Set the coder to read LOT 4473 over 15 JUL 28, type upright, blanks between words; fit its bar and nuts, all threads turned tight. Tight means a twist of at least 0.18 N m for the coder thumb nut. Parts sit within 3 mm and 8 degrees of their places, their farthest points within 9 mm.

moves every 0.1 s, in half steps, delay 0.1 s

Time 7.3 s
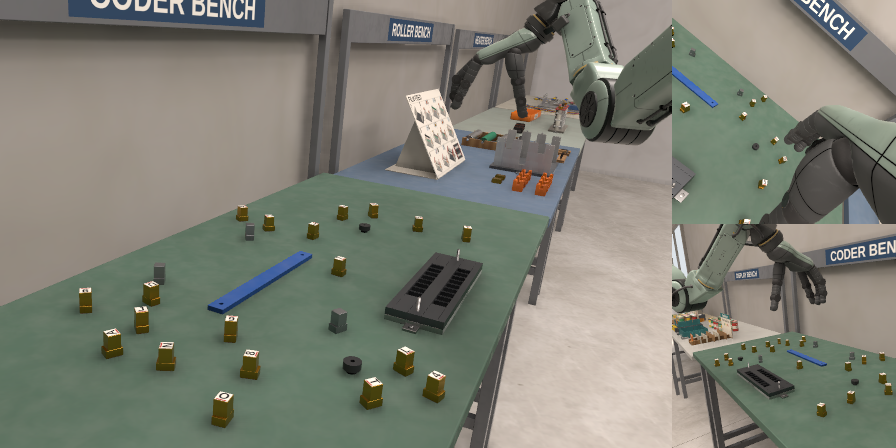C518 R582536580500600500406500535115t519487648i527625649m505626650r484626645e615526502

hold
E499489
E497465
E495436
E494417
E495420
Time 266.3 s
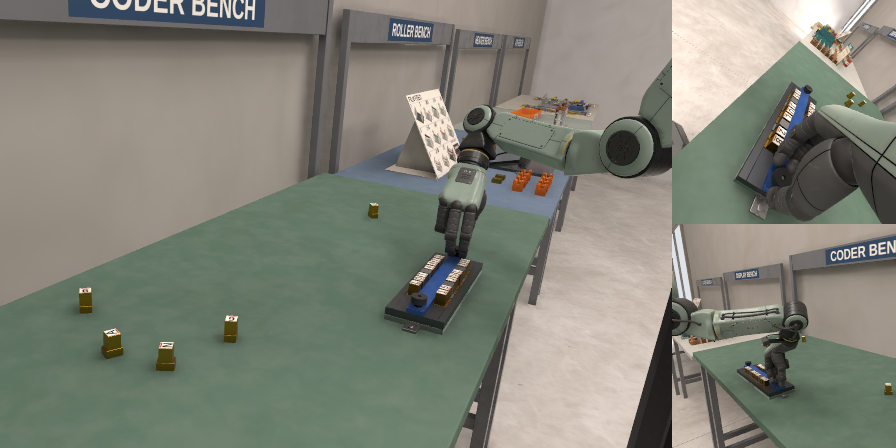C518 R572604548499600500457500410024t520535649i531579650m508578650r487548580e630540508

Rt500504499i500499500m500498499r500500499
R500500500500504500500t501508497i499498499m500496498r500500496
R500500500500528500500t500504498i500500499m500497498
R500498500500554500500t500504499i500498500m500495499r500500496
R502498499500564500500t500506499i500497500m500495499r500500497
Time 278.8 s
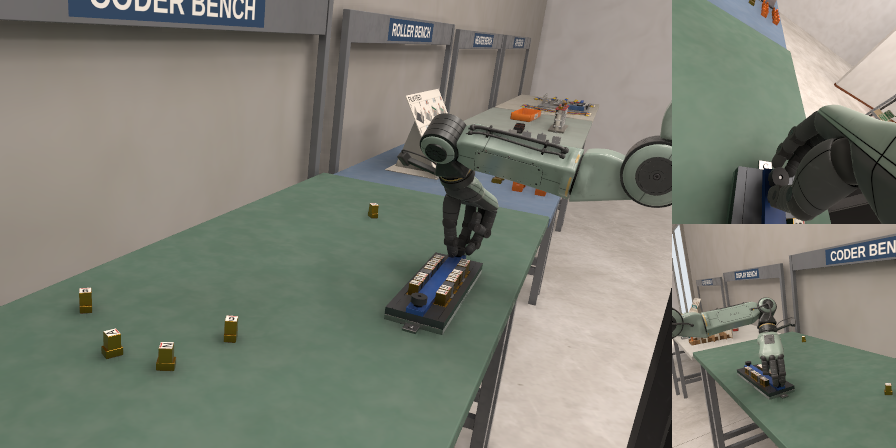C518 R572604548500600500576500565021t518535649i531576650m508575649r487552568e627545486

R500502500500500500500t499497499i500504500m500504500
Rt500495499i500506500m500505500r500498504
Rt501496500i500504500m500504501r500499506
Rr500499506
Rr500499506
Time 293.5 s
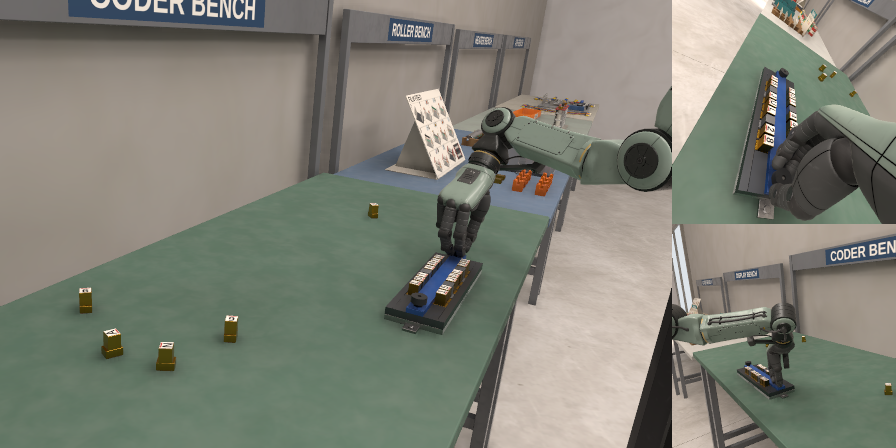C518 R572604548500600500427500432018t518538648i531573649m509578650r487550569e637544500

R500500500503566501500t504507498i499498499m499492497
R500500500500566500500t504506498m500494498
R500500500500566500500t504505499i499499500m500495498
R501500502503566501500t502505499i499498500m500493497
R502502504503566501500t501507498i499496499m499491496
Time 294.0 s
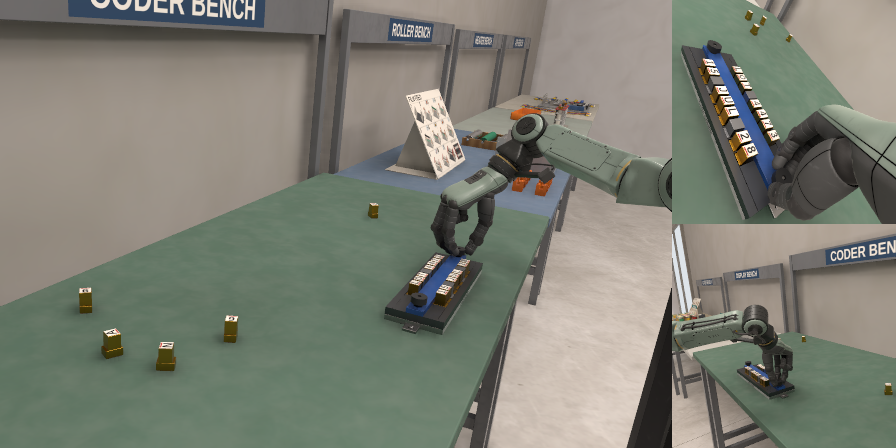C518 R572604548500600499401500488017t520539648i530574649m508577651r487551568e647548484

R503502501502564499500i500497499m499491497
R502500499502560499500m499493498
R501502502502556499500t504506499i499497499
R502502504502552499500m500492497
R502502504502550499500t505506499
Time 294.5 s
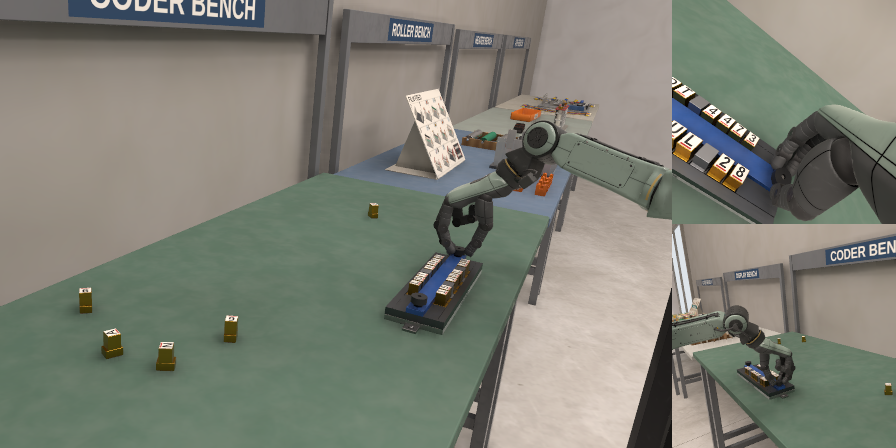C518 R572604547500600500411500546017t517539648i531573649m508577650r487551568e655549471

R504502505502550499500t502505499i499499500m500493498
R505502502502550499500t501505499
R504502500501550497500
R502502499499552498500t501504499m500496498
R503502501499552498500t502501499i499498499m500497498
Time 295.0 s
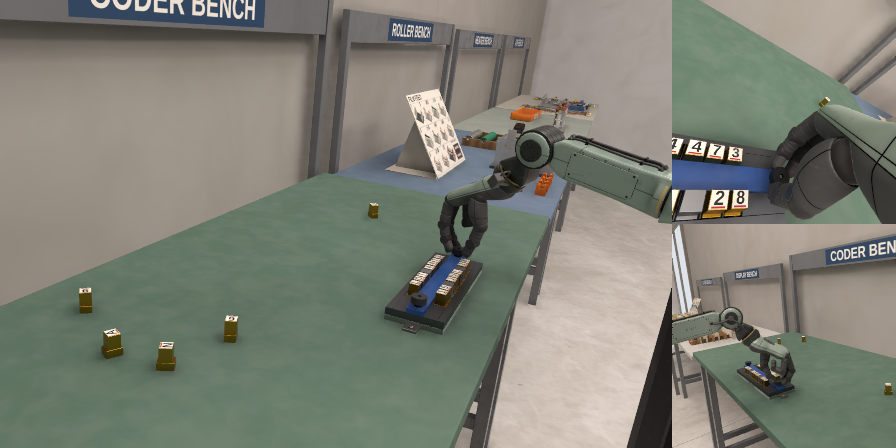C518 R572604548500600500442500581017t520539648i531574650m508576650r487551568e658549469

R503502501501556497500t503501500m500497499r500499502
R504504500501558497500r500499503
R502502499499560498500t503506499i499496499m500497499
R499502498499564498500t502510497i499495498m500495498r500501500
R497502499499566498500t502509498r500501498
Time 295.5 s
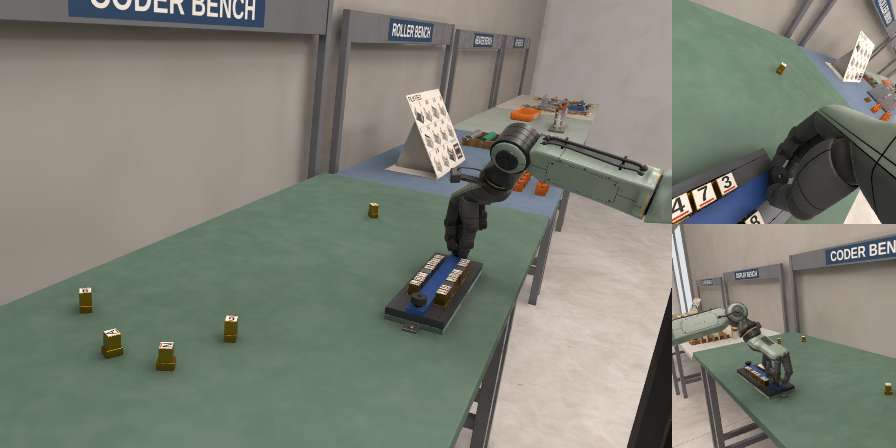C518 R572604548500600500498500600018t520537648i531575650m508574649r487550570e650549475

R500500500499566498500t502506499i499496499m500497499
R503500501499566498500t504505499
R503500501497568499500t505507498i498496499r500500499
R498500501498568501500t505506499m499499500
R496500502500562500500t504505499i499497499
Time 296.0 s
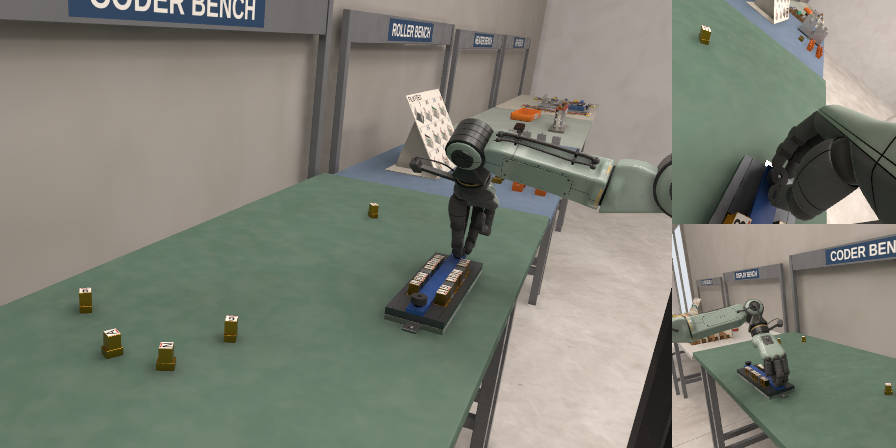C518 R572604548500600500553500585018t518537648i531575650m508573649r487551568e636547481

R497500503499540498500t503502500i500499500m500501500
Rt500501500i501500500r500500501
Rt499500500i500501500m501501500
Rt499499500i500502500
R500500500500500500500m500502500
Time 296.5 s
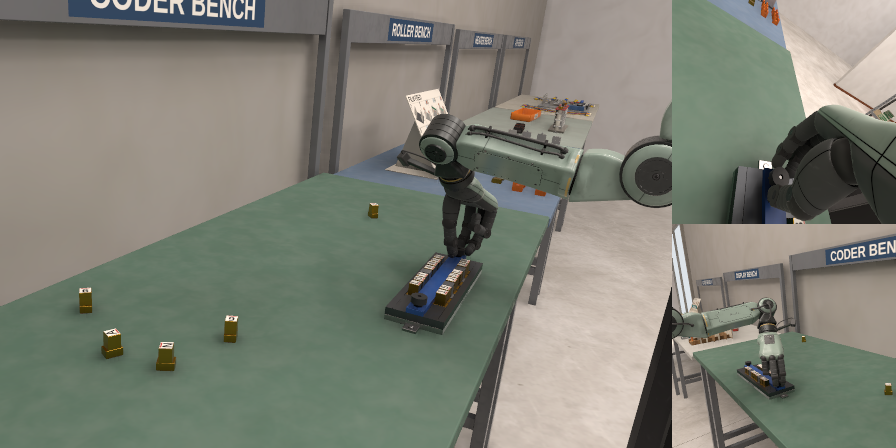C518 R572604548500600500576500565020t519536649i532575650m508574649r487551568e628545486

Rt499498499i500503500m500503500
Rt500495499i500505500m500506500r500499502
Rt501495500m500506500r500498506
Rt501497500r500499506
Rm500502501r500499507
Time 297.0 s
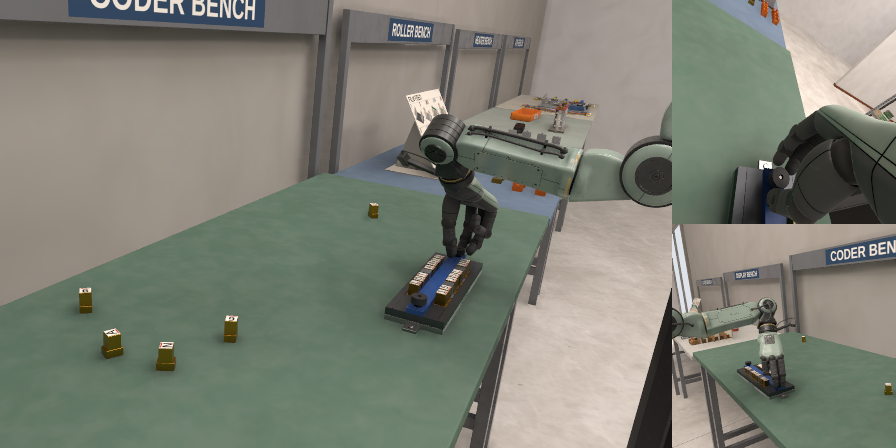C518 R572604548500600500576500565030t518531648i531581650m508580649r487550571e627545486

Rt501500500r500499505
R500500500500496500500r500499504
R500500500500470500500
R501500497500440500500
R503500497500426500500
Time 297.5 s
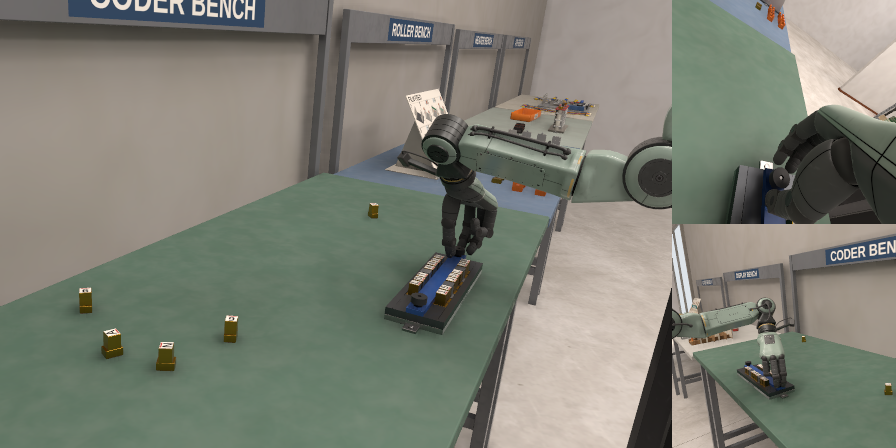C518 R571604548500600500569500572032t520530648i531581650m508582650r487549579e630546484

R504498498501422502500
R502498499501424502500
R502500499501426502500
R500500500501430502500
R502500499501434502500
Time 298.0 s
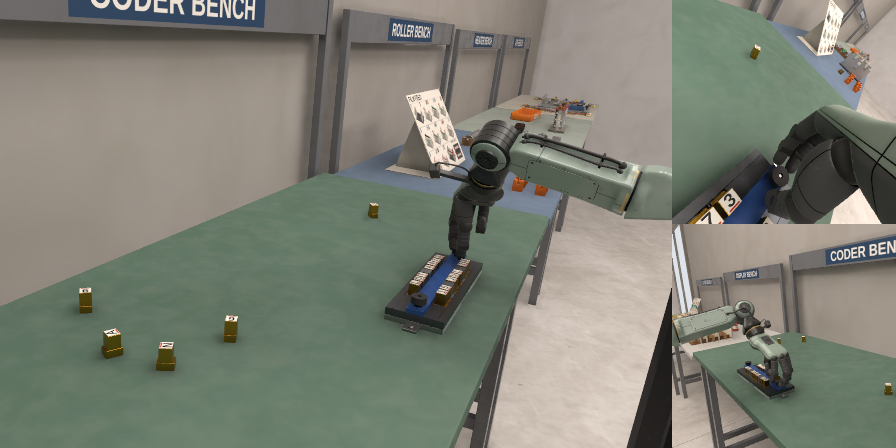C518 R572604548501600499505501600032t520530648i531581650m508582650r487549579e649549475

R503500501501438502500
R501498502501444502500
R500498500501448502500
R502500499501450502500
R503502501501450502500
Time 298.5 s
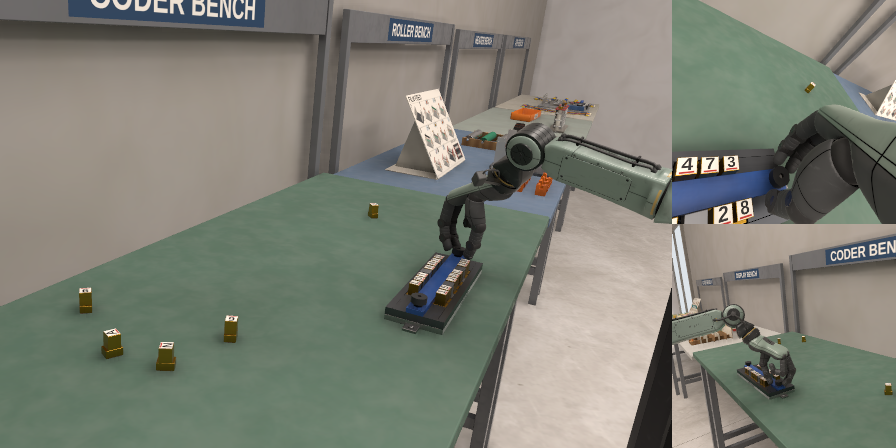C518 R572604548501600500450501587032t520530648i531581650m508582650r487549579e657549470

R501500502501450502500
R501498502500450500500
R501498502500450500500
R501500502500450500500
R502502499500448500500
